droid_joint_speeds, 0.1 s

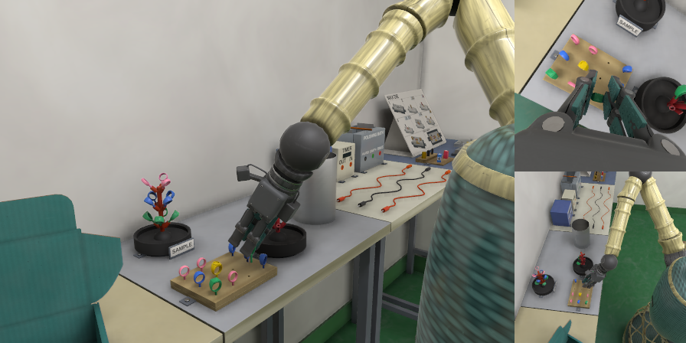R joints 148 31 42 139 78 45 93, 577 -71 913, 51 11 -85, 21 -98 0, 22. Torso joints 472. Camera 41 515 1261, 63 -73 -26, -76 -65 -2

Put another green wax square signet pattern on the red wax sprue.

[0.03, 0.37, -0.04, -0.18, 0.96, -0.24, -1.97, 0.82, -0.002]
